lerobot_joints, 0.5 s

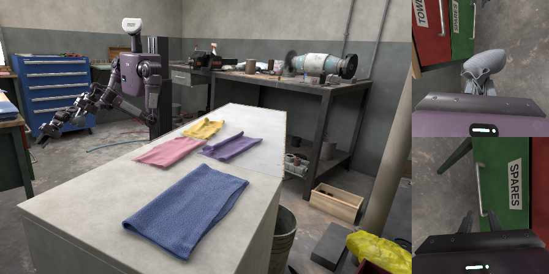R joints 19 5 -22 74 -9 -38 -63, 672 -62 563, 72 26 -64, 66 1 75, 34. L joints 3 3 -7 127 -22 -94 -59, 509 164 736, 58 0 -81, -81 -1 -58, 16. Torso joints 500. Base. Camera 876 1624 1160, -63 -70 -34, -75 66 4
{"right_j1.pos": 18.8, "right_j2.pos": 5.1, "right_j3.pos": -22.2, "right_j4.pos": 73.9, "right_j5.pos": -9.4, "right_j6.pos": -38.5, "right_j7.pos": -62.7, "right_grip.pos": 31, "left_j1.pos": 2.7, "left_j2.pos": 3.1, "left_j3.pos": -7.1, "left_j4.pos": 126.6, "left_j5.pos": -22.4, "left_j6.pos": -94.0, "left_j7.pos": -59.4, "left_grip.pos": 14, "t1.pos": 499.7, "forward.pos": 0.0, "left.pos": 0.0, "turn_left.pos": 0.0}

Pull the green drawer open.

{"right_j1.pos": 29.4, "right_j2.pos": 0.1, "right_j3.pos": -24.4, "right_j4.pos": 51.8, "right_j5.pos": -6.6, "right_j6.pos": -27.7, "right_j7.pos": -64.4, "right_grip.pos": 25, "left_j1.pos": 2.6, "left_j2.pos": 3.2, "left_j3.pos": -7.2, "left_j4.pos": 126.7, "left_j5.pos": -22.4, "left_j6.pos": -93.8, "left_j7.pos": -59.3, "left_grip.pos": 12, "t1.pos": 499.7, "forward.pos": -0.1, "left.pos": -0.1, "turn_left.pos": 0.0}
